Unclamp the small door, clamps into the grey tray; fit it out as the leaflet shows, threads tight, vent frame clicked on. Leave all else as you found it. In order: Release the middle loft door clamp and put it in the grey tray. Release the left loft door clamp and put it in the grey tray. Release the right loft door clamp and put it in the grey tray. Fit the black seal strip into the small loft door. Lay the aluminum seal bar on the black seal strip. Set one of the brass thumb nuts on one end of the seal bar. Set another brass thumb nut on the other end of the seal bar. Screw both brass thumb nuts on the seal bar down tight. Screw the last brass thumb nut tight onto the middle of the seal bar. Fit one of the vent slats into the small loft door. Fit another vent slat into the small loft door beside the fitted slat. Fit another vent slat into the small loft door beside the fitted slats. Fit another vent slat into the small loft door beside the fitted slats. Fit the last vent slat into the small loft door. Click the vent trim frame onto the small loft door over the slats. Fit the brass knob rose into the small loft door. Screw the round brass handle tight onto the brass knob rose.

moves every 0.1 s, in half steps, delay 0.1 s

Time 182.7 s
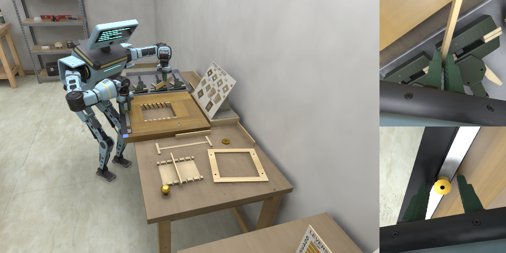C533 R395714619500600500551500586043e338667566 L450698722500600500412500548006e438653798

R500500500499388498500
R500500500498388501500
R500500500498388501500e502492499
R500500500500414500460
R500500500500460500460
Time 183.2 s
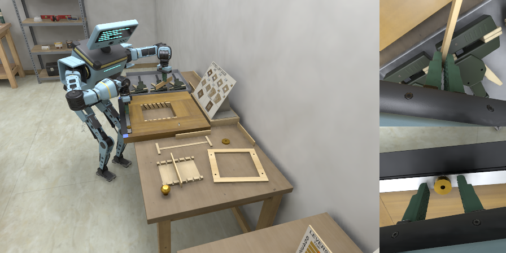C533 R395714619501600500451501587043e338666566 L450699722500600500412500548006e438653798

R500500500500490500462
hold
hold
hold
R502500499500526500500
R502500499500570500500
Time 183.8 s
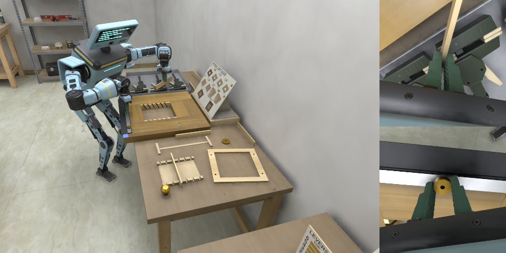C533 R395714619500600500445500583024e338666566 L450698722500600500412500548006e438653798

R500500500500602500500
R500500500500612500500e500500500
R500500500502612499500
R500500500502612499500
R500500500500612500500
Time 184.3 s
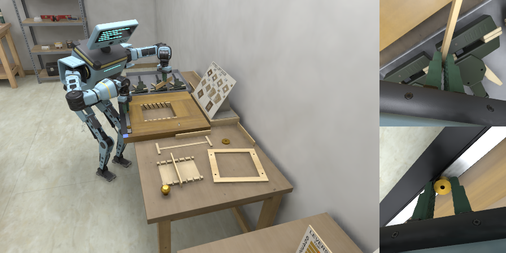C533 R395714619501600500537500593024e338666566 L450698722500600500412500548006e438653798

R500500500502612499500
R501500502502612499500e497502499
R501500502502612499500
R501500502502612499500
R503500501502612499500
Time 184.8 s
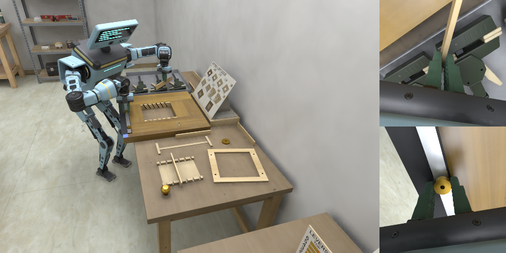C533 R394714619501600500599499514024e338668566 L450698722500600500412500548006e438653798

R503502501502612499500e500502500
R503502501502612499500
R503502501502612499500
R503502501502612499500
R503502501502612499500
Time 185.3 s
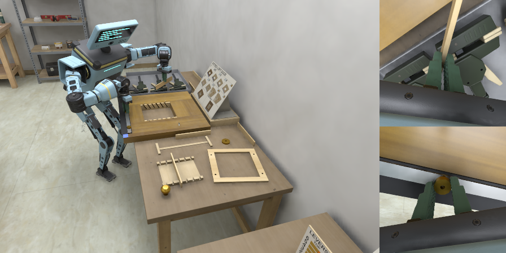C533 R394714619500600500560499420024e338670567 L450698722500600500412500548006e438653798

R504502500502612499500e501504502
R504502500502612499500
R504502500502612499500
R504502499502612499500
R504502499501614497500e498504501
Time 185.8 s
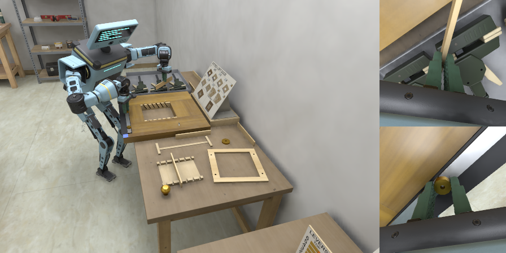C533 R394714619500600500461500408024e339672567 L450698722500600500412500548006e438653798

R504502499501614497500
R504502499501612497500
R504502499502612499500
R504502499502612499500e498506501
R503502497499588498500
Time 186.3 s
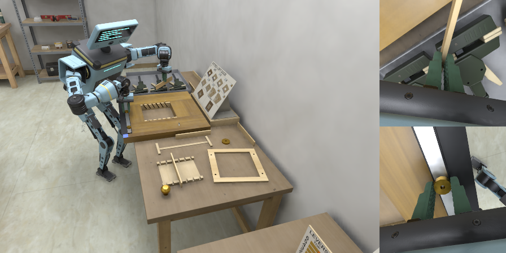C533 R394714619500600500401500490024e339674568 L450698722500600500412500548006e438653798

R503502497499542498500
hold
R501502497499502498500
hold
hold
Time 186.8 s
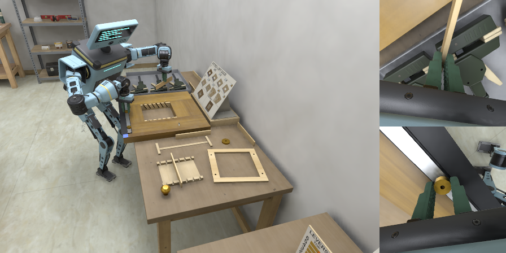C533 R394714619500600500402500519024e339674568 L450698722500600500412500548006e438653798

R501502497499498498519
hold
hold
R500500500500500500500
R500500500500476500500
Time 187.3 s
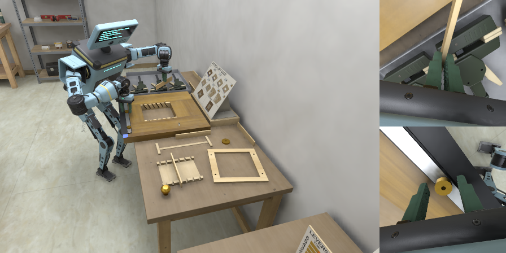C533 R395714619501600500402501519043e338674568 L450698722500600500412500548006e438653798

R500500500500430500500
R500500500500398500500
R500500500498390501500e501488497
R500500500497388499500
R500498500500388500500
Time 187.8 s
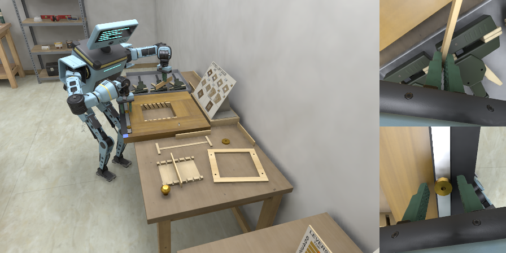C533 R395714619501600500416500446043e338673567 L450698722500600500412500548006e438653798

R500500500500388500500
R500500500500388500500e499490498
R500500500500388500500
R500500500498388501500
R500500500497388499500
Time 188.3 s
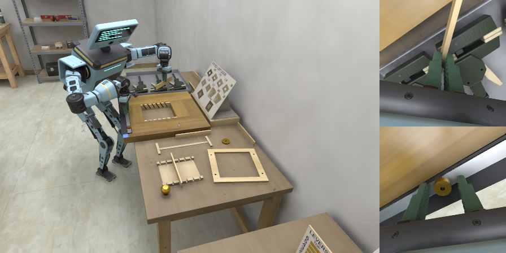C533 R394714619501600500506500400043e338671567 L450698722500600500412500548006e438653798

R500500500499388498500e499490498
R500500500500390500500
R500500500498390501500
R500500500498388501500
R500500500500388500500e499490498
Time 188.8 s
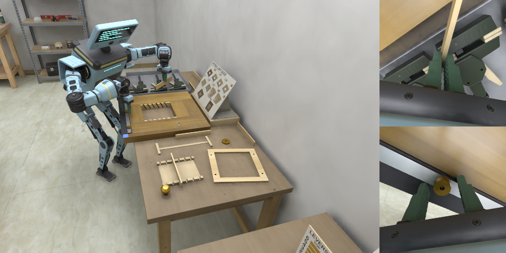C533 R395714619501600500590499456043e338669567 L450698722500600500412500548006e438653798

R500500500500388500500
R500500500500388500500
R501500502500388500500
R500500500499388498500e500492500
R500500500499388498500
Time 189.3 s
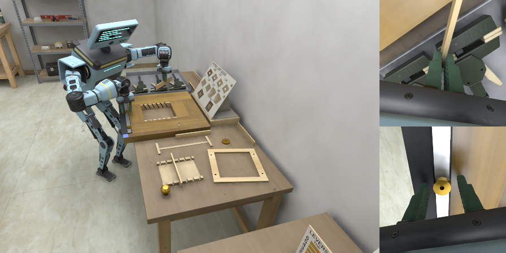C533 R395714619500600500582499557043e338668566 L450698722500600500412500548006e438653798

R500498500500388500500
R500500500498388501500
R500500500497388499500e499492498
R500500500500388500500
R500500500500390500500
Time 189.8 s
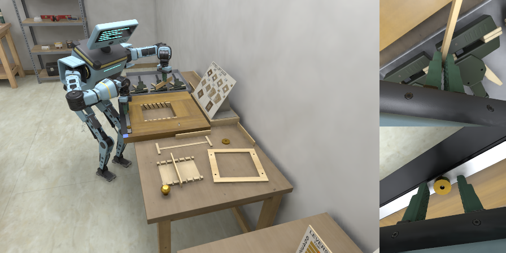C533 R395714619501600500490500600043e338666566 L450698722500600500412500548006e438653798

R500500500500414500460
R500500500500458500460
R500500500500490500463
hold
hold
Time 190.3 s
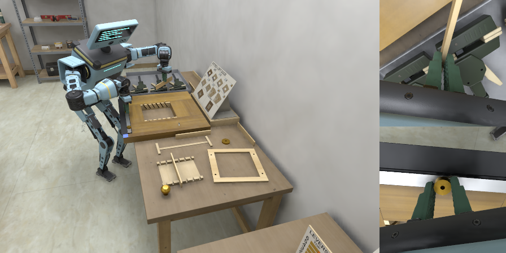C533 R394714619500600500444500583024e338666566 L450698722500600500412500548006e438653798

hold
R502500499500526500500
R502500499500570500500e499496498
R502500499500600500500
R500500500500610500500
R500500500500612500500
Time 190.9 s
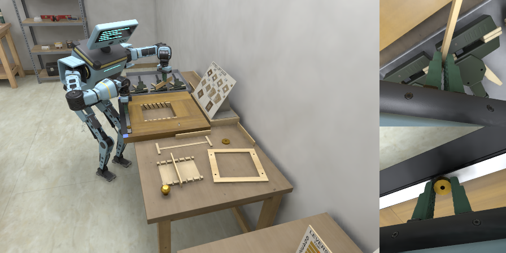C533 R395714619500600500496500600024e338666566 L450698722500600500412500548006e438653798

R500500500502612499500
R500500500502612499500e501500502
R500500500502612499500
R501500502502612499500
R501500502502612499500
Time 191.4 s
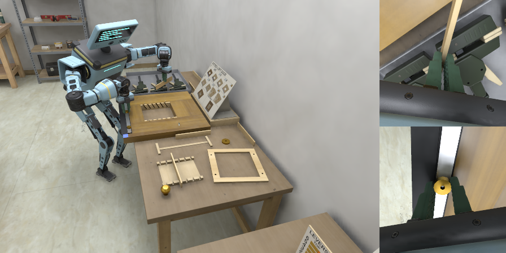C533 R394714619500600500585500553024e338667566 L450698722500600500412500548006e438653798

R503500501502612499500
R503500501502612499500e500502500
R503500501502612499500
R503500501502612499500
R503500501502612499500
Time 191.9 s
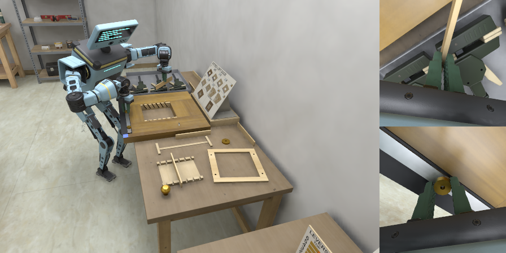C533 R394714619500600500588500452024e338669566 L450698722500600500412500548006e438654798

R503500501502612499500e501502502
R503500501502612499500
R504500500502612499500
R504500500502610499500
R504500500502612499500
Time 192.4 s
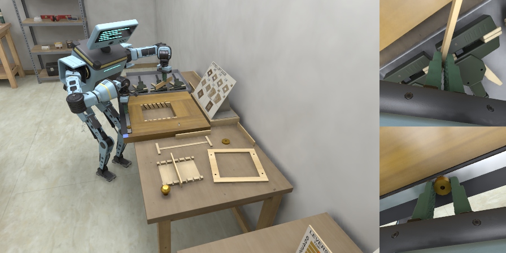C533 R394714619500600500501500400024e338671567 L450698722500600500412500548006e438653798

R504500499502612499500e501502502
R504500499502612499500
R504500499501612497500
R504500499499612498500
R504500499500612500500
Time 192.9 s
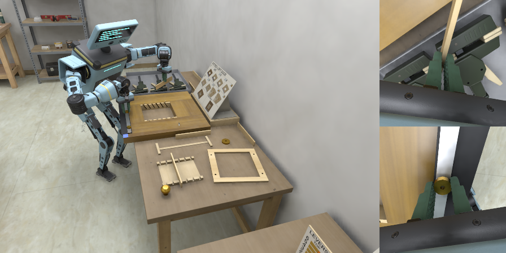C533 R394714619500600500414500449024e338673567 L450698722500600500412500548006e438653798

R504500499502612499500e498504501
R504500499499588498500
R501500497499542498500
hold
hold
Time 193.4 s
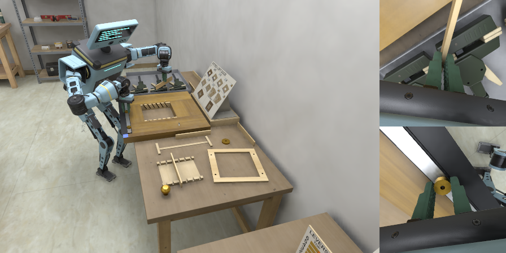C533 R394714619500600500402500518024e339674568 L450698722500600500412500548006e438653798

hold
R502500499500500500519
hold
R501500497
hold
R500500500499474498500
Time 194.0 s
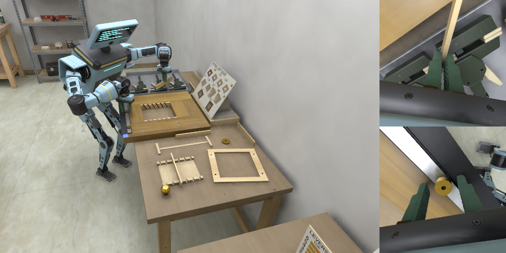C533 R395714619500600500402500519043e339674568 L450698722500600500412500548006e438653798

R500500500499430498500
R500500500500400500500
R500500500498390501500e501488497
R500500500498388501500
R500500500500388500500
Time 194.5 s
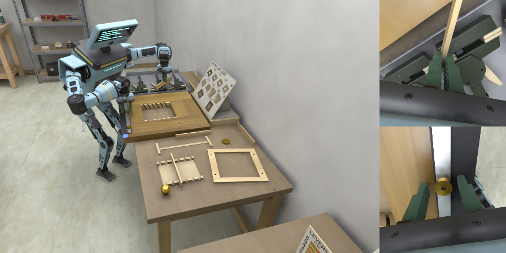C533 R395714619501600500416500445043e338673567 L450698722500600500412500548006e438653798

R500500500500388500500
R500500500500388500500e499488496
R500500500500388500500
R500500500498388501500
R500500500497388499500
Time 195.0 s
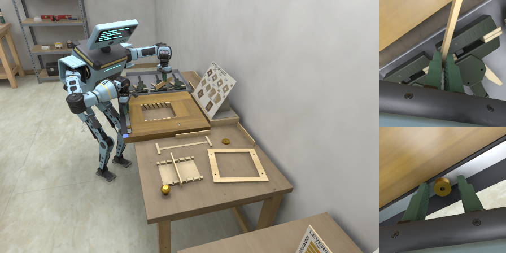C533 R395714619501600500507500400043e338671567 L450698722500600500412500548006e438653798

R500500500499388498500
R500500500500388500500e499490498
R500500500498388501500
R500500500498390501500
R501500502500388500500
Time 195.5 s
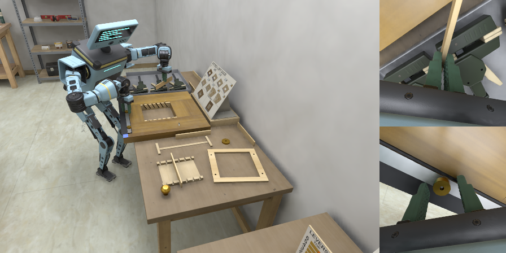C533 R395714619501600500590499457043e338669566 L450698722500600500412500548006e438653798

R500500500500388500500e499490498
R500500500500388500500
R500500500500388500500
R500500500499388498500
R500500500499390498500e497492497
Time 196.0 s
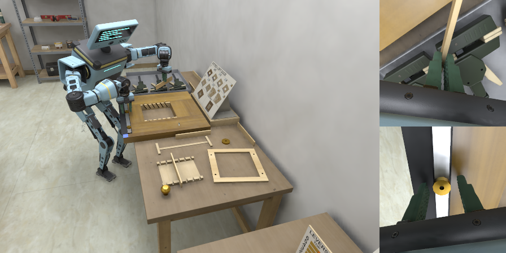C533 R395714619500600500582499558043e338668566 L450698722500600500412500548006e438653798

R500500500498390501500
R500500500498388501500
R500500500500388500500
R500500500500388500500e499490498
R500500500500388500500
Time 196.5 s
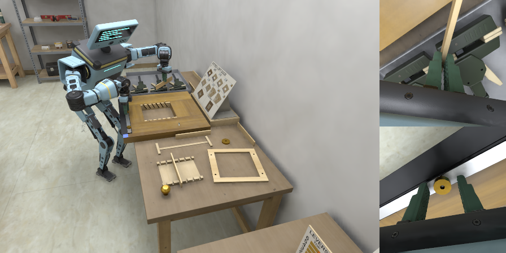C533 R395714619500600500490500600043e338667566 L450698722500600500412500548006e438653798

R500500500499414498460
R500500500500458500460
R500500500500490500460
hold
hold
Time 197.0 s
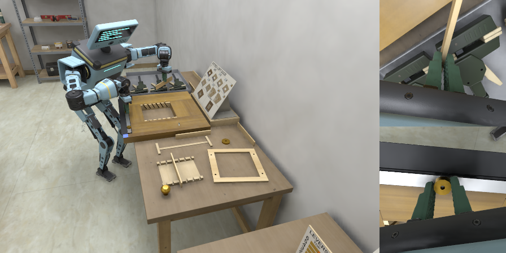C533 R395714619501600500443500583025e338666566 L450698722500600500412500548006e438653798

hold
R499500498500526500500
R499500498500570500500
R500500500500600500500
R500500500500610500500e500500500
R500500500502612499500
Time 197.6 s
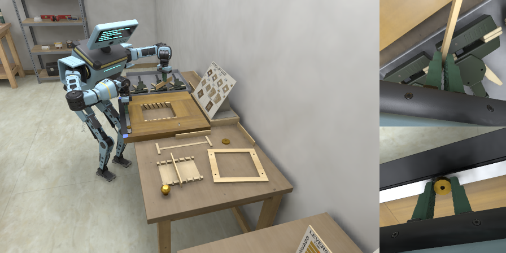C533 R395714619501600500485500599024e338667566 L450698722500600500412500548006e438653798

R500500500502612499500
R500500500502612499500
R500500500502612499500e500502500
R501500502502612499500
R501500502502612499500
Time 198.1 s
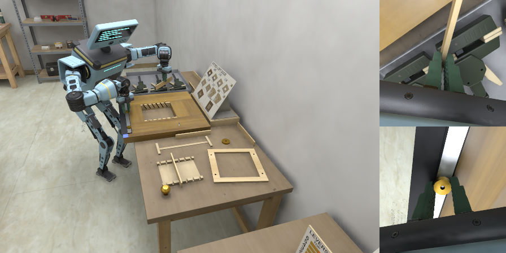C533 R394714619501600499579500561024e338668566 L450699722500600500412500548006e438653798

R501500502502612499500
R501500502502612499500
R503500501502612499500e497502499
R503500501502612499500
R503500501502612499500
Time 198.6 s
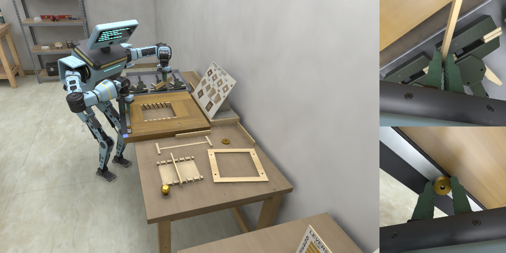C533 R394714619500600499592500461024e338669566 L450698722500600500412500548006e438653798

R503500501502612499500
R504500500501612497500
R504500500501612497500e497502499
R504500500502612499500
R504500500502612499500
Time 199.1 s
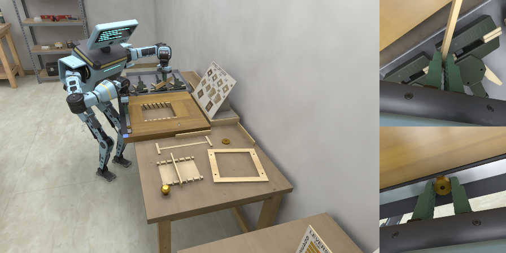C533 R394714619500600500512500401024e338671567 L450698722500600500412500548006e438653798

R504500500501612497500
R504500499501612497500
R504500499502612499500e498506501
R504500499502612499500
R504500499499612498500
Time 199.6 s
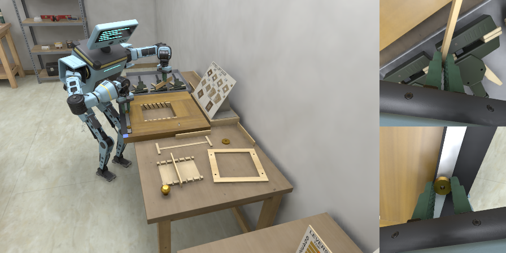C533 R394714619500600500419500441024e338673567 L450698722500600500412500548006e438653798

R503500497499614498500e501504502
R503500497499588498500
R503500497500542500500
hold
R501500497499502498500
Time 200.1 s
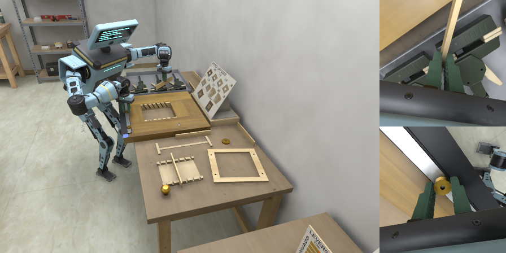C533 R394715619500600500402500518024e339675568 L450698722500600500412500548006e438653798

hold
hold
R501500497499498498519
hold
hold
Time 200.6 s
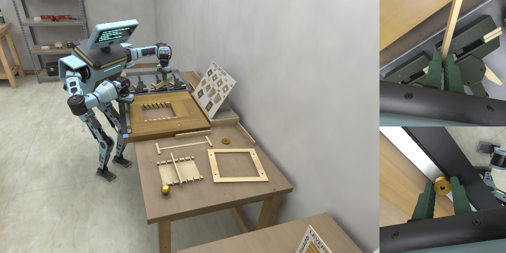C533 R394714619501600500402501519031e338675568 L450698722500600500412500548006e438653798

R502500499500500500500
R500500500500476500500
R500500500500430500500
R500500500500398500500
R500500500500390500500e499488496
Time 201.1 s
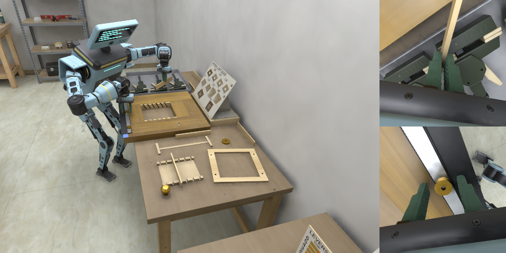C533 R395714619501600500401501485043e338674568 L450698722500600500412500548006e438653798

R500500500498388501500
R500500500497388499500
R500500500500388500500
R500500500500388500500e499490498
R500500500500388500500
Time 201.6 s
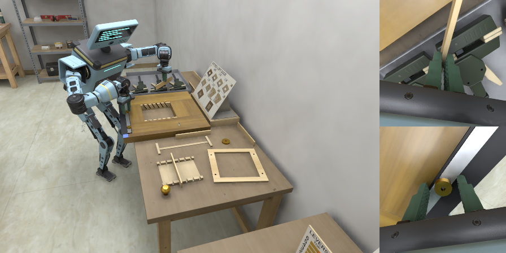C533 R395715619501600500465500406043e338673567 L450698722500600500412500548006e438653798

R500500500500388500500
R500500500500388500500
R500500500497388499500e502490499
R500500500497388499500
R500500500500390500500
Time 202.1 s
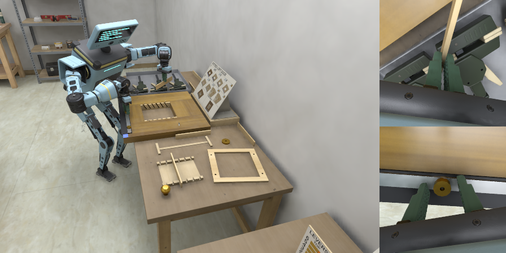C533 R395715619501600500564499424043e338670567 L450698722500600500412500548006e438653798

R500500500500390500500e499490498
R500500500500388500500
R500500500498388501500
R500500500498388501500
R500500500499388498500e500492500
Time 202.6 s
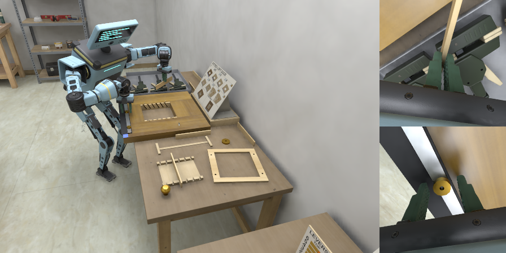C533 R395715619500600500598500518043e338669566 L450698722500600500412500548006e438653798

R500500500500388500500
R500500500500388500500
R500500500500388500500
R500500500500388500500e499490498
R500500500499388498500
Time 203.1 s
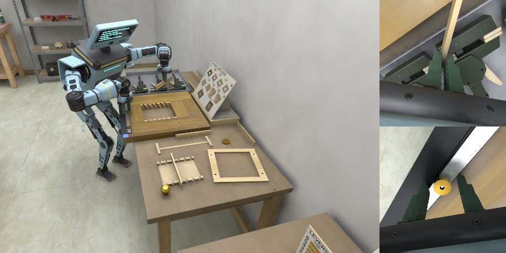C533 R395715619500600500532500595043e338668566 L450698722500600500412500548006e438653798

R500500500499390498500
R500500500500390500500
R500500500500414500460
R500500500500458500460
R500500500500488500466
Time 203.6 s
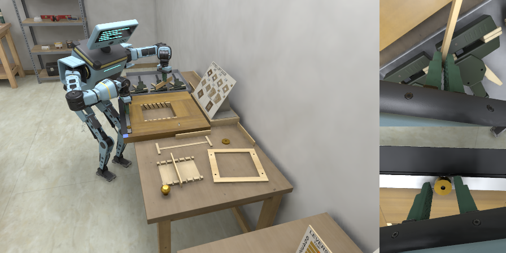C533 R395715619501600500445500584027e338666566 L450698722500600500412500548006e438653798

hold
R499500498500526500500e500492500
R499500498500568500500
R500500500500598500500
R500500500500608500500
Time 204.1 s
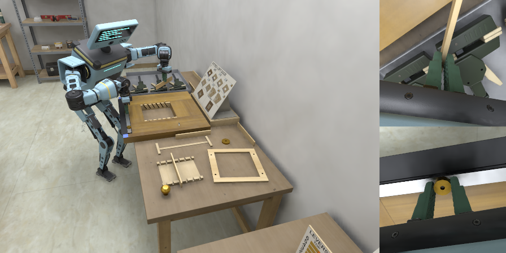C533 R395715619501600500474500597024e338666566 L450698722500600500412500548006e438653798

R500500500500608500500
R500500500500606500500e503500501
R500500500500606500500
R500500500502608499500
R501500502502608499500
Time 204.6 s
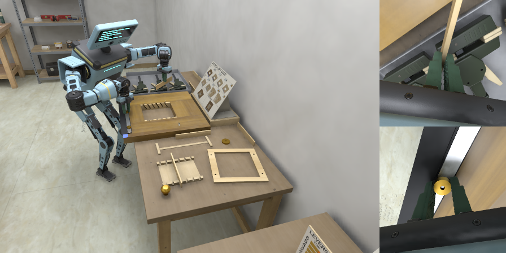C533 R395715619501600500568500573024e338667566 L450698722500600500412500548006e438653798

R501500502502608499500
R501500502502608499500e500502500
R501500502502608499500
R503500501502608499500
R503500501502608499500
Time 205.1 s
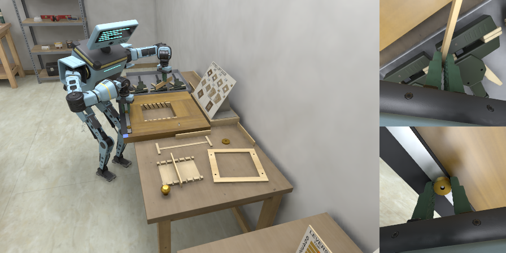C533 R394715619500600499598500480024e338669566 L450698722500600500412500548006e438654798

R503500501502608499500e497500499
R503500501502606499500
R503500501502606499500
R504500500502608499500
R504500500501608497500
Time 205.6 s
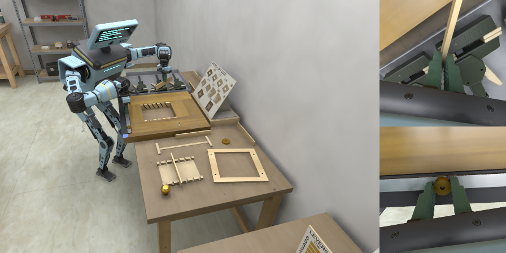C533 R394715619500600500535500406024e338670567 L450698722500600500412500548006e438653798

R504500500501608497500
R504500500502608499500e501504502
R504500499502608499500
R500500500500592500500
R499500503500564500500
